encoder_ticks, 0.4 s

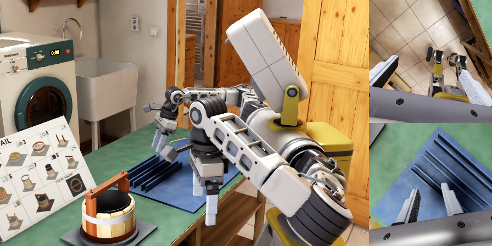R joints 106 108 -102 116 -91 76 -2, 338 -471 980, 33 7 -94, 20 -98 -1, 39. L joints 117 62 -82 118 -62 111 -118, 330 248 1151, 0 0 -100, 0 -100 0, 110. Torso joints 420. Base. Camera 537 1050 1638, -18 -92 -34, -98 19 2
3252,3272,892,3371,1008,2907,2020,39,3375,2749,1119,3388,1337,3311,711,110,420,0,0,2048

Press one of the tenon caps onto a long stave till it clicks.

3245,3396,875,3249,994,2897,1902,39,3373,2750,1118,3391,1335,3310,711,110,421,0,0,2048
